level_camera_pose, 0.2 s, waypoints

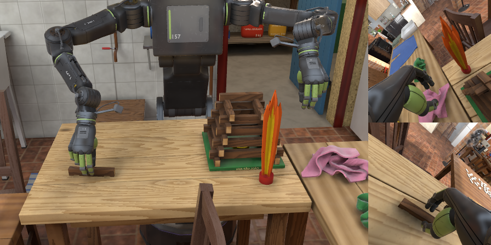R -304 702 1048, 0 100 2, -7 2 -100, 29, tips 15 25 124, 23 69 125, 7 69 125, -10 41 66, -21 39 60. L 371 512 1119, 0 100 1, -7 -1 100, 30, tips 15 -24 124, 24 -69 125, 6 -70 125, -10 -40 66, -22 -40 59. Base. Camera 733, 0 46 89, 100 1 0
R424676512500600502493502400029t500500500i500500500m500500500r500500500l500500500 L593628530500600501493499600030t500500500i500500500m500500500r500500500l500500500 B500500500

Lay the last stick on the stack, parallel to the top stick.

R424679512500600502493502400016t501506500i500493500m500493500r500499500l500501500 L593628530500600500493500600030t500499500r500500499l501500500
